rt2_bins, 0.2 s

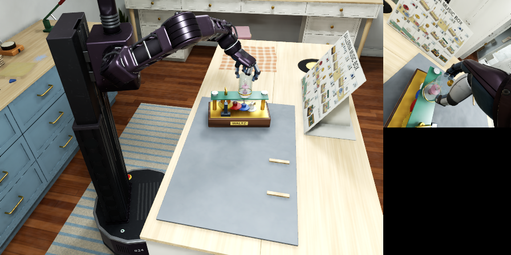R 547 -118 1091, 0 0 -100, 92 -39 0, 48, tips 13 9 104, 20 69 106, 5 69 105, -8 36 47, -18 35 43. Base. Camera 282 -1135 1704, 3 77 -64, 100 -8 -5

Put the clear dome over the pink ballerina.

0 129 128 127 130 128 126 150 128 128 128 128 128 128 128 128 128 128 128 128 128 128 128 128 128 128
